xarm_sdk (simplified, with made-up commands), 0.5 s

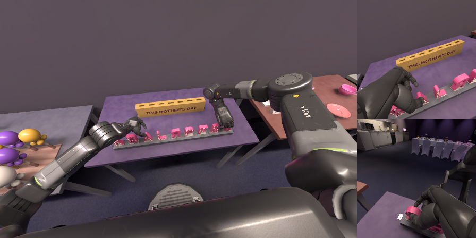R 421 -364 854, 0 -50 -86, -100 0 0, 9, tips 15 30 124, 15 64 125, 6 43 74, -10 40 66, -21 39 60. L 421 115 882, 0 -43 -90, -100 -1 0, 17, tips 15 -24 124, 15 -69 125, 6 -43 74, -10 -40 66, -22 -39 60. Base. Head -8 52. Camera 74 -11 1414, 60 -9 -80, -15 -99 0
right.set_servo_cartesian([421.1, -364.0, 853.8, -179.8, -30.1, -89.9])
right.set_gripper_position(77)
right.move_thumb(15.0, 30.0, 124.1)
right.move_index(15.3, 64.0, 125.2)
right.move_middle(6.3, 43.4, 74.0)
right.move_ring(-9.9, 40.4, 66.1)
right.move_little(-21.5, 38.9, 59.9)
left.set_servo_cartesian([420.8, 115.0, 882.2, -179.8, -25.2, -89.8])
left.set_gripper_position(155)
left.move_thumb(14.8, -24.0, 124.1)
left.move_index(15.0, -69.4, 125.1)
left.move_middle(6.3, -43.5, 74.2)
left.move_ring(-9.9, -40.4, 65.9)
left.move_little(-21.7, -39.2, 59.8)
base.move(0.0, 0.0, 0.0)
head.move(-8.4, 52.0)

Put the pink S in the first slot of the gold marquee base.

right.set_servo_cartesian([421.8, -363.9, 863.9, -179.8, -30.1, -89.9])
right.set_gripper_position(0)
right.move_thumb(15.5, 36.6, 122.9)
right.move_index(15.8, 56.9, 124.1)
right.move_middle(6.3, 43.5, 72.6)
right.move_ring(-9.9, 40.4, 64.5)
right.move_little(-21.0, 38.9, 58.4)
left.set_servo_cartesian([421.0, 115.0, 882.0, -179.9, -25.2, -89.7])
left.set_gripper_position(157)
left.move_thumb(14.3, -23.9, 124.2)
left.move_index(15.6, -69.1, 125.4)
left.move_middle(6.0, -43.5, 74.8)
left.move_ring(-10.0, -40.8, 65.9)
left.move_little(-21.3, -39.1, 59.1)
base.move(-0.1, -0.1, 0.0)
head.move(-8.3, 51.9)
